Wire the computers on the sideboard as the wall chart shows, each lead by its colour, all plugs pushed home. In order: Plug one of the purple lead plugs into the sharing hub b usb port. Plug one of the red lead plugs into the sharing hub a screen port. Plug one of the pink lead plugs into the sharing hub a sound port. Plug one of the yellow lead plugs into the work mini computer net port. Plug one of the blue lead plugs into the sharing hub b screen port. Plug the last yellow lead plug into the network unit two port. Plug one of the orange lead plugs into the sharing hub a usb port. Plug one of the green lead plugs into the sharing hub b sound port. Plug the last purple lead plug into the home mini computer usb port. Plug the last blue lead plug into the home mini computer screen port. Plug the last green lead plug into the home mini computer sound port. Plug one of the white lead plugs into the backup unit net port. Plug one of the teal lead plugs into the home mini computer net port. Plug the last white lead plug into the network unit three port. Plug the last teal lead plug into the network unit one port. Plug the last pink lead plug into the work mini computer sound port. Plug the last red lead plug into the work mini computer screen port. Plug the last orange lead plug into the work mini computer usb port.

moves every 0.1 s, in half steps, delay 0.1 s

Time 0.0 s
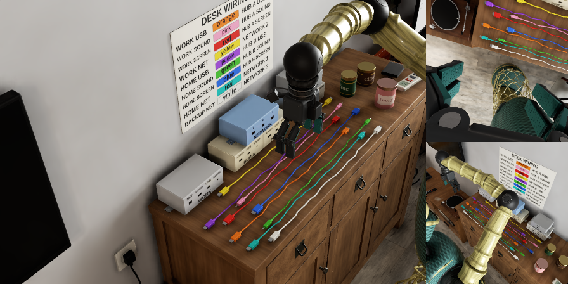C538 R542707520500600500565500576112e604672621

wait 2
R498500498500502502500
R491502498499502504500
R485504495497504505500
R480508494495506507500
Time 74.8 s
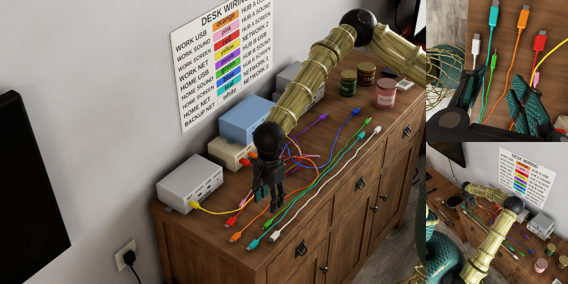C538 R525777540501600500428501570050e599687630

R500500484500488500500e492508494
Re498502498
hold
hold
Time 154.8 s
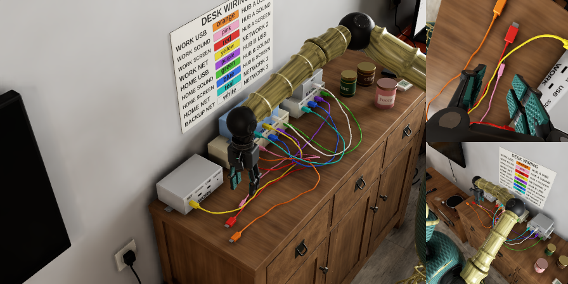C538 R508776558501600497412503548050e599691633

R499514504500500500470
R498530509502500502500
R497548513
R497558515502500502500e492528508
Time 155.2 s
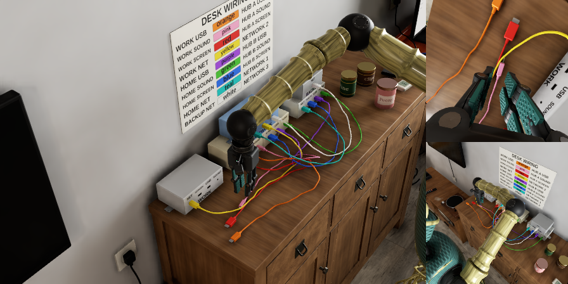C538 R508780559501600498412502548019e599692633

R499554513e492528508
R497540507e493522504
R500526502
R502518500
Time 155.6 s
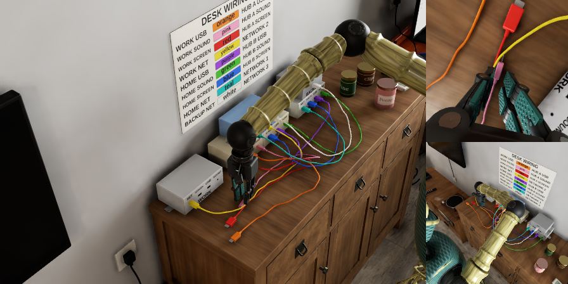C538 R507791562501600499412501548020e597697634

R500508500
hold
hold
R500504500500500500480
hold
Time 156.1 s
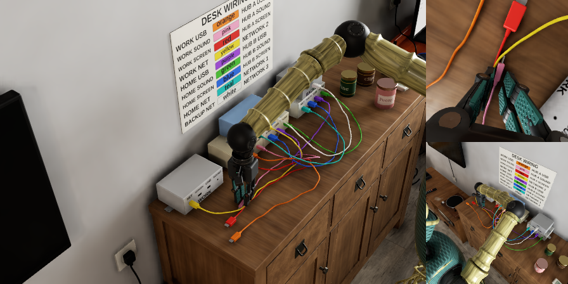C538 R507792562501600499412501548020e597698634

hold
hold
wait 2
R500494502
R501482504500502500500
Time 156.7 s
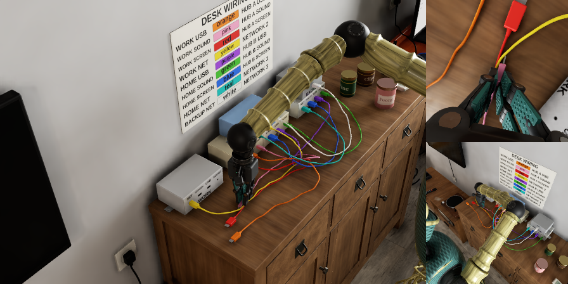C538 R507792562501600499412501548010e597698634

R502464508500508500500
R502456510500518500500e513474503
R502462508500536500500e512474499
R499472504500554500500e508472492
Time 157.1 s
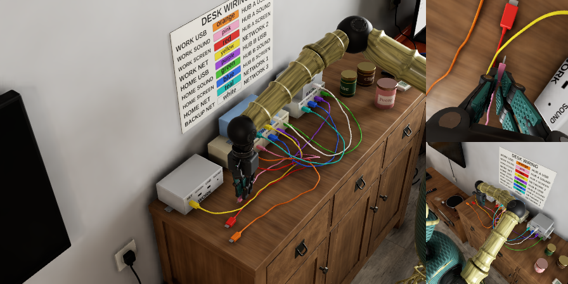C538 R508786563500600499416501554010e599694635

R496482501500564498500e505470485
R494488501500570498500e504468481
R494490501500574500500e503468479
R495490503500576500500e505468478
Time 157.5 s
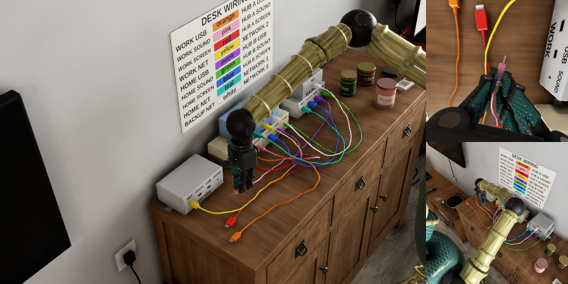C538 R507781564501600498449502586010e600688632

R497490503500574500500e505468478
R497492503500574500500e505468476
R496490501500574498500e504468474
R494492501500574498500e502472473
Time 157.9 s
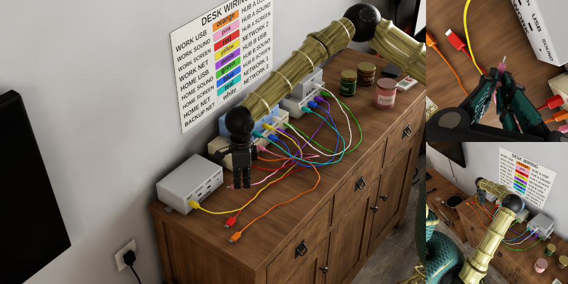C538 R506780565500600498504502600010e601681627

R493496504500568500500e502474473
R491500506500560500500e499480476
R486508511500544500500
R481518515500528500500
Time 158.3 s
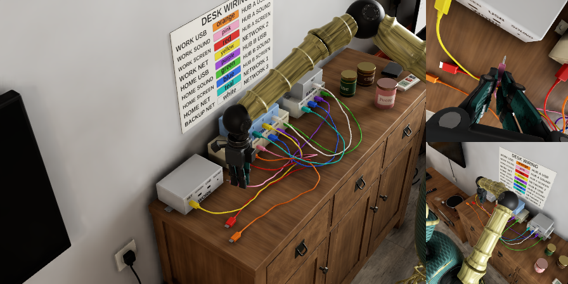C538 R505779565501600498553501585010e601675621

R483520514500514498500
R488514511
R493506506
hold
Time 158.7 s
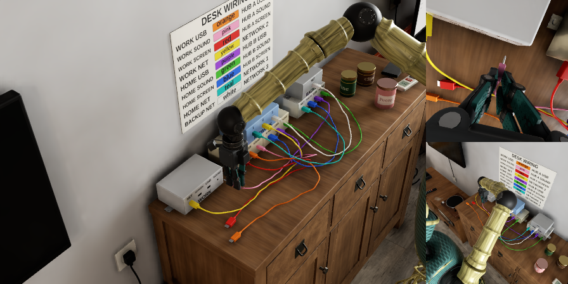C538 R501782568501600498564501577010e599677620

hold
hold
R489508505500502502500
R477516509503502503500
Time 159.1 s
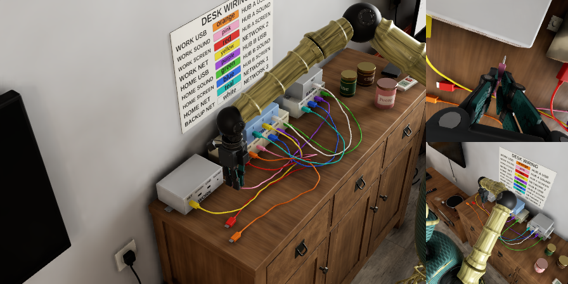C538 R500783569501600498564501577010e599677619

R479512509502502502500
R487502507
R490498509
R488500509e497512505
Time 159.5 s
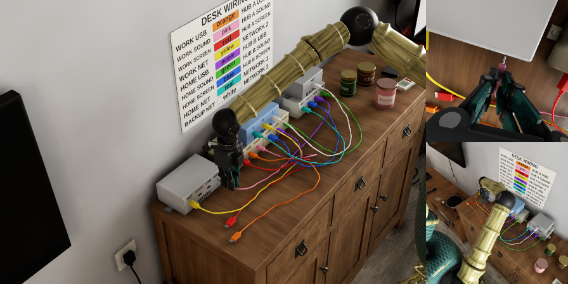C538 R497785571500600499565501576010e597679618

R488502509
R488500511
R485500514
R485500514
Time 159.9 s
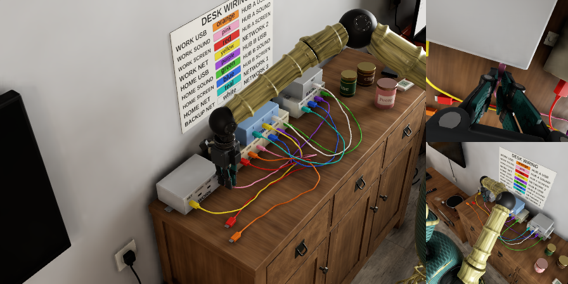C538 R494785572501600499565500576010e596682619

R486502511
hold
hold
R498502502
